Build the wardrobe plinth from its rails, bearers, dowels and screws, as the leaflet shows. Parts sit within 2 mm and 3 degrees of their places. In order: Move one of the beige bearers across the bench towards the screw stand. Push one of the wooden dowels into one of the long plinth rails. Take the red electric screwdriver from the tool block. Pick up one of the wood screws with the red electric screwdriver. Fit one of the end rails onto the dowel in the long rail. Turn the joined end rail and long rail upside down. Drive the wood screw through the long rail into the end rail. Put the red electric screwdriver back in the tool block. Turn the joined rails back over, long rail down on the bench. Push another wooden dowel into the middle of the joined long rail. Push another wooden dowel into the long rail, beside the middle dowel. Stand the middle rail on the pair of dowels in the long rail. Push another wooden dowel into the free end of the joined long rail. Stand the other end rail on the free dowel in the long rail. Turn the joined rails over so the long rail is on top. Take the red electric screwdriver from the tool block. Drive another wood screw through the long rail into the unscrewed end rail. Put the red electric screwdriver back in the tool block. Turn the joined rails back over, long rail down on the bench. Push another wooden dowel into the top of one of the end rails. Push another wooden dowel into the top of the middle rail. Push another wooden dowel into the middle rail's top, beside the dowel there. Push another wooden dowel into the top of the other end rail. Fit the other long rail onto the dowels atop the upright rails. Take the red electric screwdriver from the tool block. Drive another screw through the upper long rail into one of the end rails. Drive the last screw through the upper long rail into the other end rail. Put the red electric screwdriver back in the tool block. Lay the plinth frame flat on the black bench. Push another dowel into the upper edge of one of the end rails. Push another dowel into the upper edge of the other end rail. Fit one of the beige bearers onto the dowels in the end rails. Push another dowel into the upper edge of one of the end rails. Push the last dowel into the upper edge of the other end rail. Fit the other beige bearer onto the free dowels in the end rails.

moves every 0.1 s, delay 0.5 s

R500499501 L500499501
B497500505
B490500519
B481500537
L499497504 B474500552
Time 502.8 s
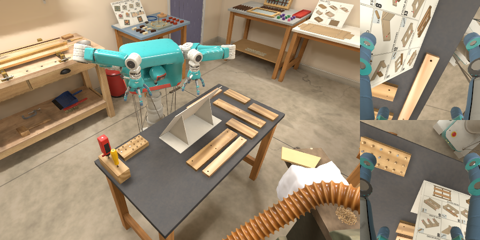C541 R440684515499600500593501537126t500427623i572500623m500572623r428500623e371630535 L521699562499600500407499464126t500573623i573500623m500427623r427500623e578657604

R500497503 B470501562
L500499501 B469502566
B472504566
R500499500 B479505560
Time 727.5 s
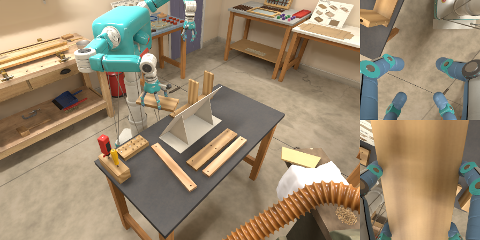C541 R468667487506599513412512454108t500439624i561500624m500560624r439500624e393619491 L515655651498600499413498451055t500535623i534500623m500466623r466500623e500583719

R515509547515482478500i439498485m497439484r563498484
R513512546515484476500i439498485m497439484r563498484
R511516545515488474500i439498485m497439484r563498484
R510519543514491473500i439498485m497439484r563498484
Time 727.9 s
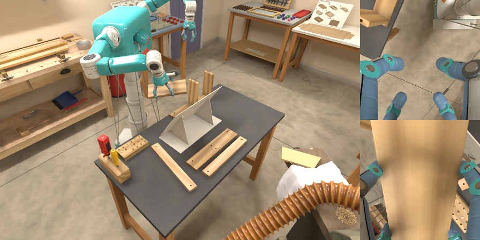C541 R479664510518589543444545431108t500439624i561500624m500560624r439500624e398629491 L515655651498600499413497451055t500535623i534500623m500466623r466500623e500583719

R508524541513494471500i439498485m497439484r563498483
R507529539512498470500i439498485m497439484r563498483
R505538535510502470500i439498485m497439484r563498483
R504547531508505471500i439498485m497439484r563498483
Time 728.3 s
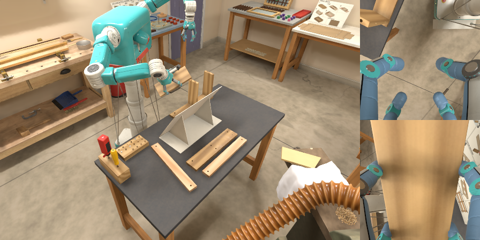C541 R486668528528571564478570432108t500439624i561500624m500560624r439500624e399641492 L515655651498600499413497451055t500535623i534500623m500466623r466500623e500583719

R502556526506508474500i439498485m497439484r563498483
R501561520505509478500i439498485m497439484r563498483
R500560515503509483500i439498485m497439484r563498483
R499554512501507488500i439498485m497439484r563498483
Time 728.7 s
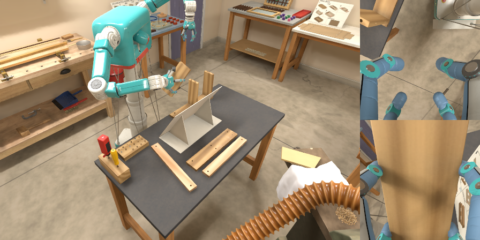C541 R491680548548536580522583449108t500439624i561500624m500560624r439500624e392672505 L515655651498600499413497451055t500535623i534500623m500466623r466500623e500583719

R499544508501504493500i439498485m497439484r563498483
R499533504i439498485m497439484r563498483
R500519502500500499500i439498485m497439484r563498483
Ri439498485m497439484r563498483
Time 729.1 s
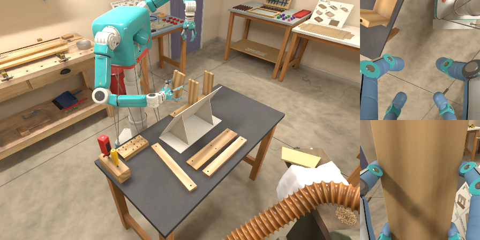C541 R493705558565507575546575453108t500439624i561500624m500560624r439500624e387695531 L515655651498600499413497451055t500535623i534500623m500466623r466500623e500583719

R499499500499500500500i439498485m497439484r563498483
Ri439498485m497439484r563498483
Ri440498485m497439484r563498483
R498502499i440498485m497439484r563498483
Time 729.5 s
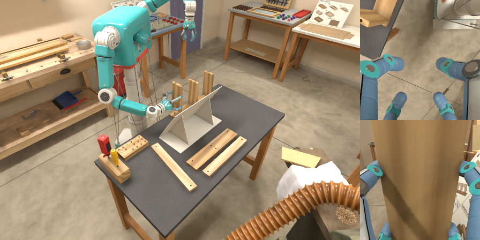C541 R493723560570500572550571451108t500439624i561500624m500560624r439500624e390700541 L515655651498600499413497451055t500535623i534500623m500466623r466500623e500583719

R496508497500500499500i440498485m497439484r563498483
R496508496500500498500i440497485m496439484r563498483
Ri440497485m496439484r563498483
R499500500i440497485m496439484r563498483
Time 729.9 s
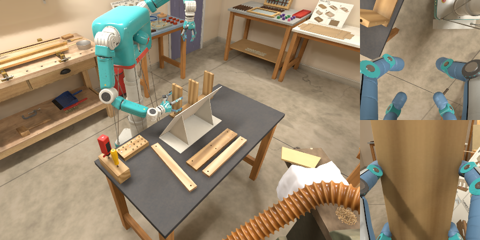C541 R493723560570500571551571451108t500439624i561500624m500560624r439500624e390700540 L515655651498600499413498451055t500535623i534500623m500466623r466500623e500583719

R499503501i440497485m496439484r563498483
R499505501i440497485m496439484r563498483
R500504500i440497485m496439484r563498483
R500505500i440497485m496439484r563497483
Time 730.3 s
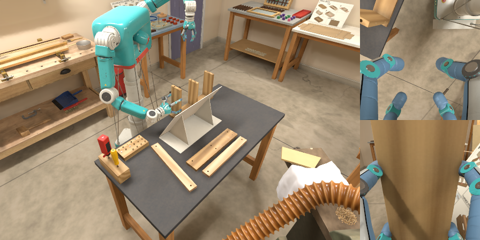C541 R492727559570499572552570450108t500439624i561500624m500560624r439500624e391700541 L515655651498600499413497451055t500535623i534500623m500466623r466500623e500583719

R499505500i440497485m496439484r563497483
R498504499i440497486m496440485r564497483
Ri440497486m496440485r563497483
R499503499499500501500i440497486m496440485r563497483
